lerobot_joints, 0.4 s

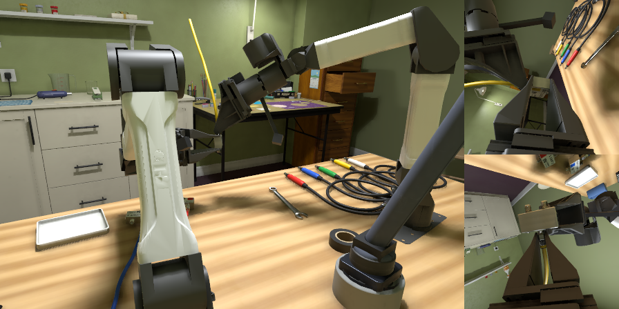R joints 35 3 105 15 77 2, 417 -4 183, 55 65 -53, -70 70 14, 11. L joints 16 31 117 -56 10 98, 393 21 161, -10 -99 -1, -17 2 -98, 27. Camera -194 421 363, 76 -58 -31, -60 -80 2
{"right_j1.pos": 35.0, "right_j2.pos": 2.6, "right_j3.pos": 105.5, "right_j4.pos": 14.6, "right_j5.pos": 77.4, "right_j6.pos": 1.5, "right_grip.pos": 15, "left_j1.pos": 16.1, "left_j2.pos": 30.5, "left_j3.pos": 117.3, "left_j4.pos": -55.7, "left_j5.pos": 10.3, "left_j6.pos": 98.0, "left_grip.pos": 36}

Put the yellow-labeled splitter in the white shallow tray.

{"right_j1.pos": 34.4, "right_j2.pos": 2.6, "right_j3.pos": 105.5, "right_j4.pos": 14.6, "right_j5.pos": 77.1, "right_j6.pos": 1.0, "right_grip.pos": 55, "left_j1.pos": 16.0, "left_j2.pos": 30.5, "left_j3.pos": 117.3, "left_j4.pos": -55.6, "left_j5.pos": 10.0, "left_j6.pos": 98.0, "left_grip.pos": 23}
